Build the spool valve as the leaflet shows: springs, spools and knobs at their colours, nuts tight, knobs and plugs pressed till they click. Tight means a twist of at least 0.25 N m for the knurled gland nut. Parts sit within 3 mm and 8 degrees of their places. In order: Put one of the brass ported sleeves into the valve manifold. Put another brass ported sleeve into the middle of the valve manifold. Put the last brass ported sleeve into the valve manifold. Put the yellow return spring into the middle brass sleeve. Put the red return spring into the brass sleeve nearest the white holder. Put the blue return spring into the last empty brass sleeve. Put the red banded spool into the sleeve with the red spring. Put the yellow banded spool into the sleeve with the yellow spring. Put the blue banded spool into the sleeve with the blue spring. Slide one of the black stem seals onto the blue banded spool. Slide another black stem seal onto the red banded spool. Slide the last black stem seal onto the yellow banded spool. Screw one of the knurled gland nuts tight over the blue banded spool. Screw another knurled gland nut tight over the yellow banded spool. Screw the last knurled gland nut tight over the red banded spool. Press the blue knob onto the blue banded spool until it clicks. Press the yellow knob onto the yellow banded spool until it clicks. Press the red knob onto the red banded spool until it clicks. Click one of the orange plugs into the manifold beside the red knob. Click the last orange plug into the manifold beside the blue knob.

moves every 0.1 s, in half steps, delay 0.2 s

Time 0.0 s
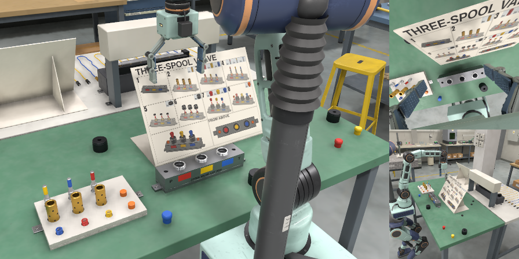C532 R489615503500600500585500552138e536547429

hold
B496502500
B487508500
B475516500
B464523500
B456528501
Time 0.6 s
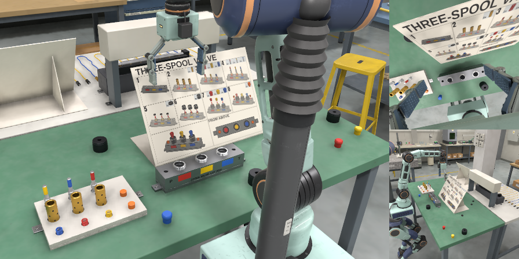C532 R489615500501600499585500552138e536547427

B451531501
B449532500
B453530500
B459527500
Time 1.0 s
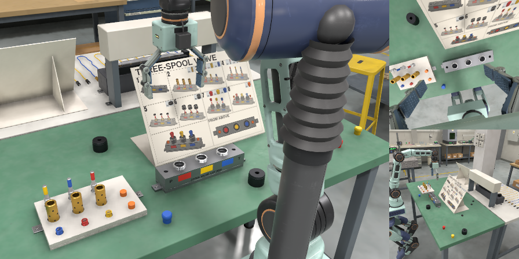C532 R488615476501600499585500552138e535547405

B467521500
B479513500
B491505500
hold
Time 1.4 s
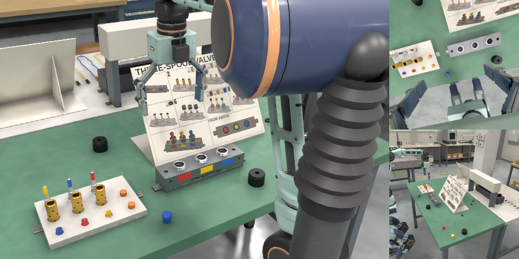C532 R488615456501600500585500552138e534547383

hold
hold
hold
hold
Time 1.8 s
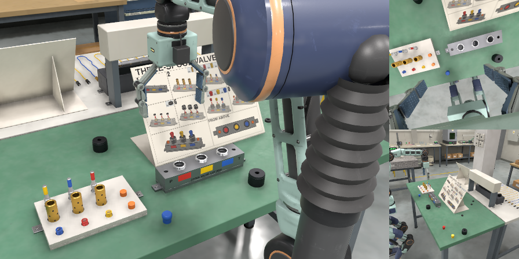C532 R488615455501600500585500552138e535547380

R483508492500500500460
R464518486500500500460
R440532476500500500460
R423540468500500500460
R414544464500500500460
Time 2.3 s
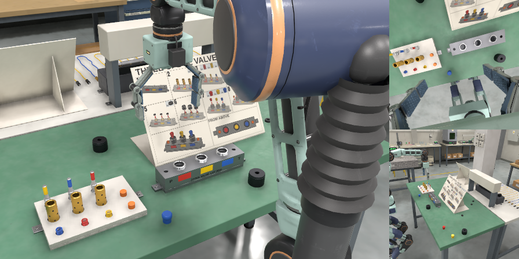C532 R484617453501600500585500552131e534547381

R412546464500500500460
R414546464500500502460
R412544464502500502466
R412544464
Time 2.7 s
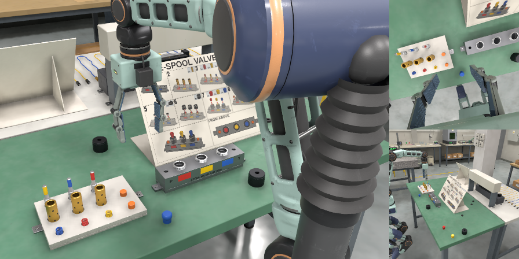C532 R467626446501600500585499552076e527549383

R412546464500500502500
R412546464
R414544464
R412544464
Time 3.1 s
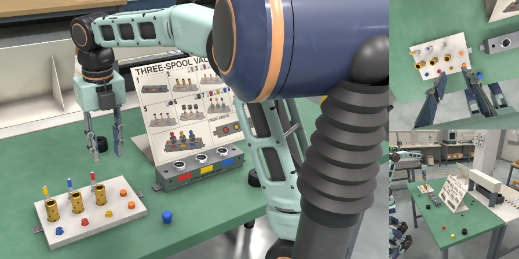C532 R448636438501600500586499552042e517553386

R414546464
R420548466
R430546472
R453540481
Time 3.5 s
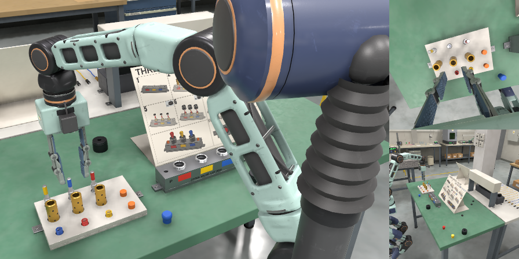C532 R429646430501600500585499552042e504560389

R474532490
R491516496
hold
hold
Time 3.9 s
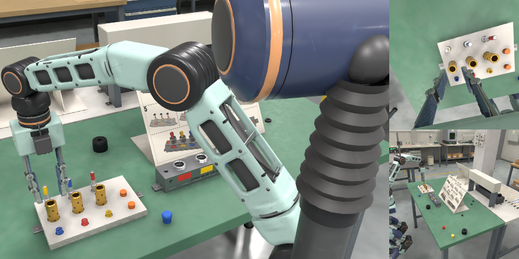C532 R418655426501600500586499552042e496566389

hold
hold
hold
R497514503
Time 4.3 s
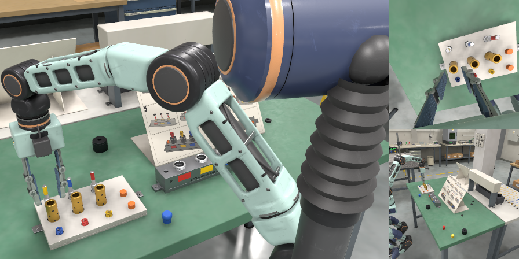C532 R417655426500600500586500552042e496566389

R496528507
R496530507
R500522502
R500516500
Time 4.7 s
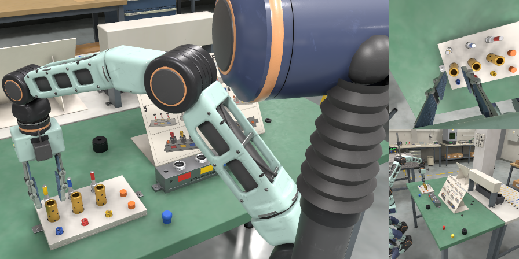C532 R417659426500600500585500552042e495567390

R500510500
hold
hold
R500500500500500500460
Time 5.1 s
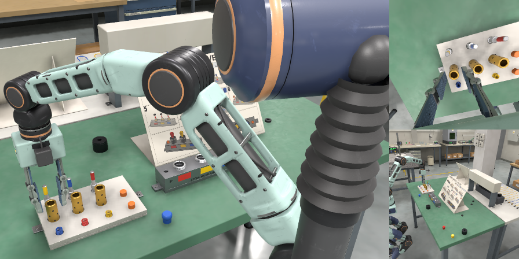C532 R417662427500600500585500552042e494568391

R500500500500500500460
R500500500500500500460
hold
hold
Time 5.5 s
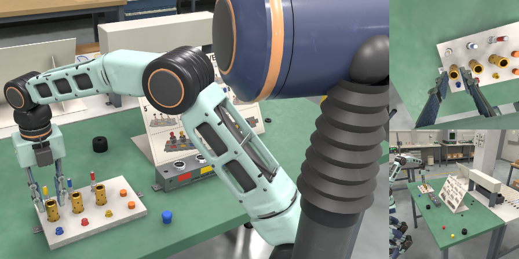C532 R417662427500600500586500552027e494568391

hold
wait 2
R500480500
R502458500
R511432507
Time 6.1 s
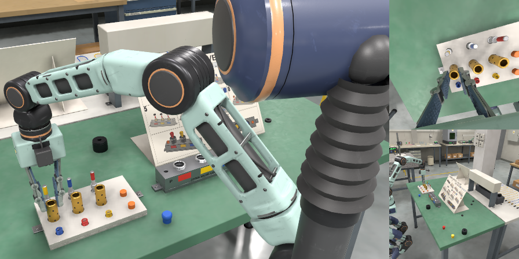C532 R417662427500600500586500552025e494568391

R524420513
R545426527
R569446540
R583472549
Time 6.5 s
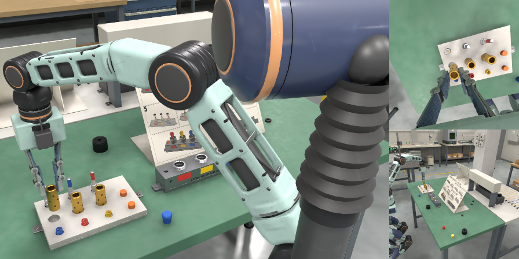C532 R419649428500600500585500552025e498565390

R592488555
R596496558
R596498558
R596498556
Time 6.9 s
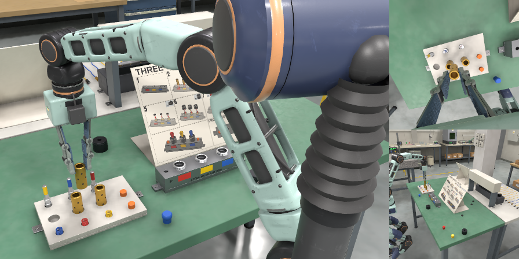C532 R436642438500600500586500552025e509558390

R596498556
R598498557
R598500559
R596498558
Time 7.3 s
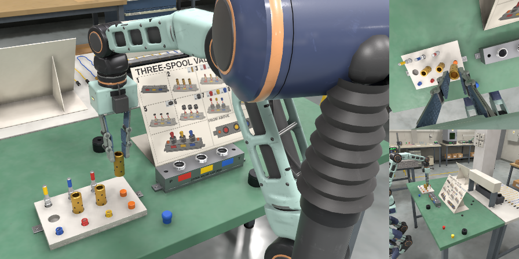C532 R457642451500600500585501552025e519554390

R594498558
R589502553
R581510549
R558516533
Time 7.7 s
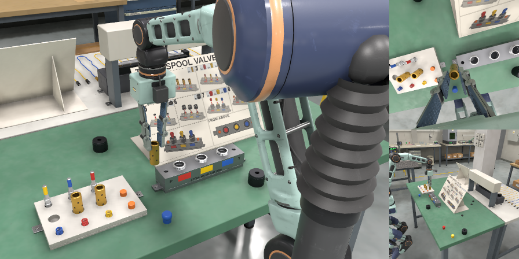C532 R478641463500600499585501552025e526552392

R531518517
R511510507
R503502503
hold
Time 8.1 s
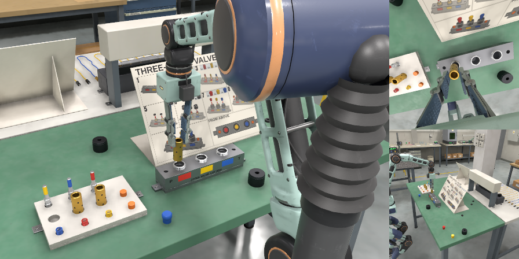C532 R491645471500600499585501552025e529553395

hold
R499508496502500498500
R499516494504500499500
R501518496
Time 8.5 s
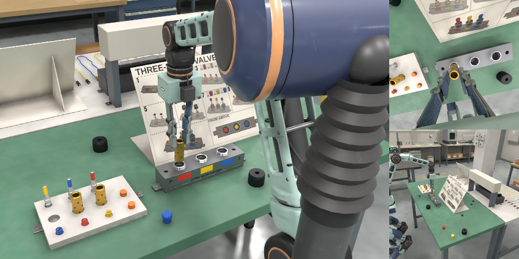C532 R491645471500600499585500552025e529553395

R502518498
R500526500
R498534500
R500542500
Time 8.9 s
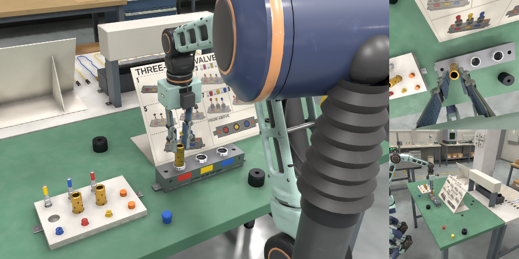C532 R492649471501600501585499552025e529552394

R500544500
R500536500
R500522500
R500508500
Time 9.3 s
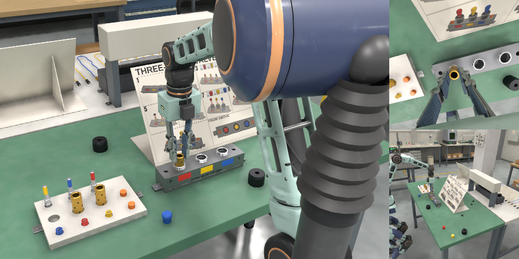C532 R492658470501600501585499552025e528554397

hold
hold
R500502500500500500511
hold
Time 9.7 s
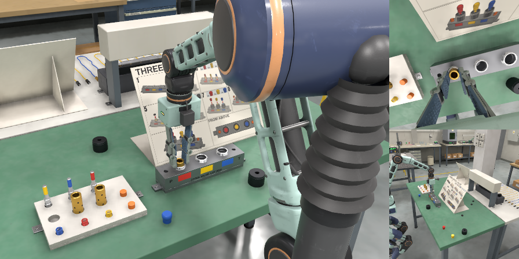C532 R491661471501600501585499552025e527554398

hold
hold
hold
hold
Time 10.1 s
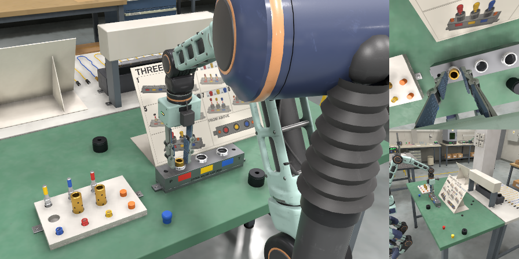C532 R491661471500600501585499552037e527554398

R498482498
R491466494
R467462480
R442470467
R422482454
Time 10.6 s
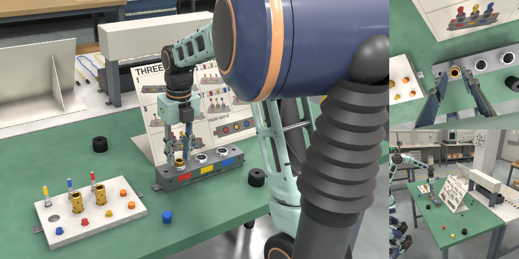C532 R491657470500600501585499552037e528554396

R409494447500500500505
R402498443
R402498443498500502500
R402498441
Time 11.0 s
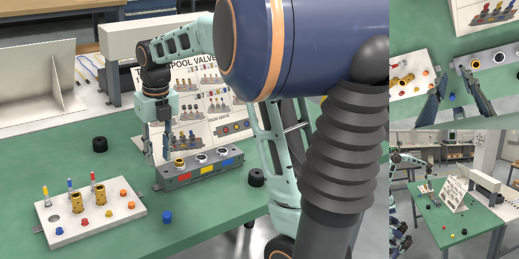C532 R475653461501600502585499552038e524553393

R402498443
R402498443
R404500444
R409504447
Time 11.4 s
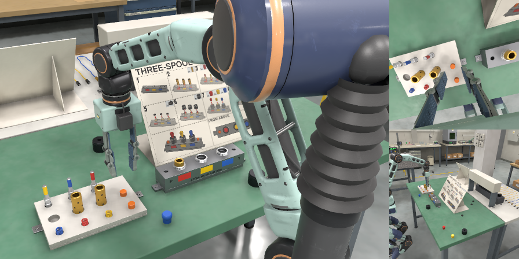C532 R451652447501600501586499552042e514556391

R417508451498500502500
R442514467
R467520480
R487514493
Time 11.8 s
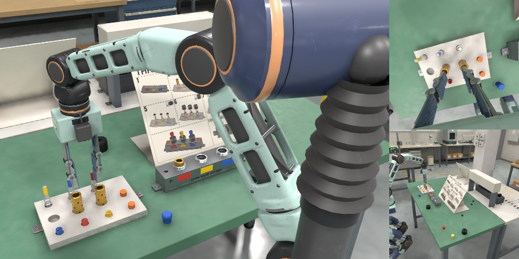C532 R434653437501600500586499552042e506560391

hold
hold
hold
hold
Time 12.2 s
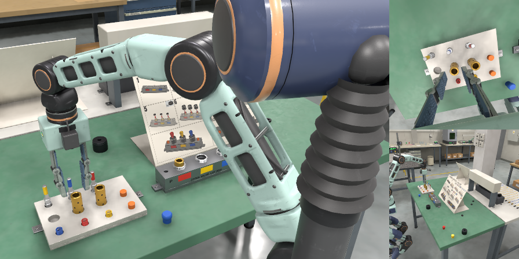C532 R430656434500600500586500552042e503562391

hold
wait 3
R500512500
R500524500
R500526500
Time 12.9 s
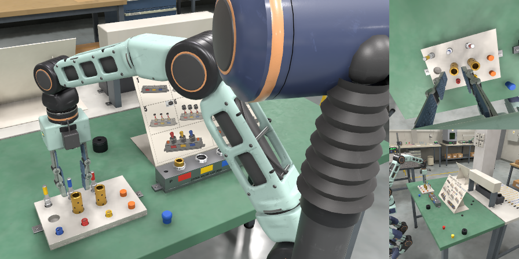C532 R430656434500600500586500552042e503562391

R500520502
R500514500
R500508500
R500504500
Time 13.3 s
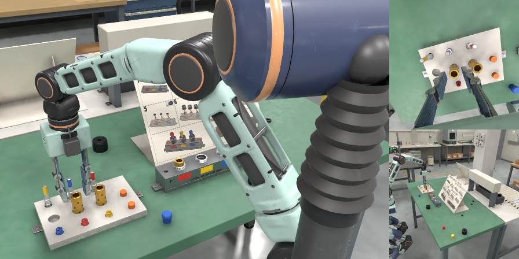C532 R430661434500600500586500552042e502563392

hold
R500500500500500500460
R500500500500500500460
R500500500500500500460
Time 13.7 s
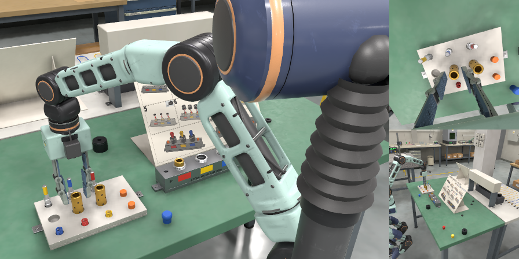C532 R430662434500600500586500552042e502563392

hold
hold
hold
hold
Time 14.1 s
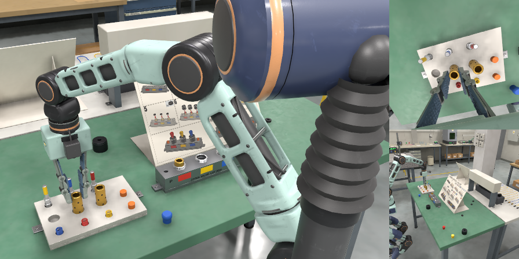C532 R430662434500600500586500552026e502563392

hold
R500482500
R502462500
R507438504
R518426510
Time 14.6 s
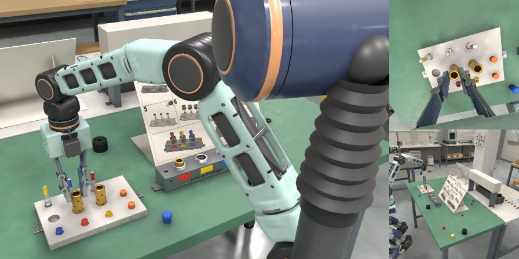C532 R430660434500600500586500552025e502563392

R538428523
R558442533
R574464543
R583482549
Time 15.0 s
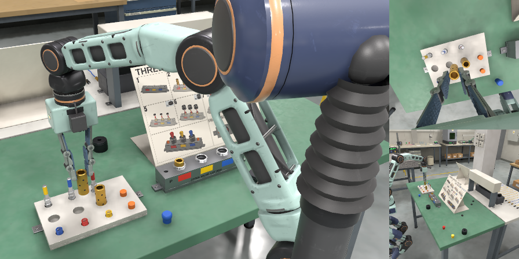C532 R437644439500600500586500552025e510558390

R587492552
R589496553
R589498553
R589498553
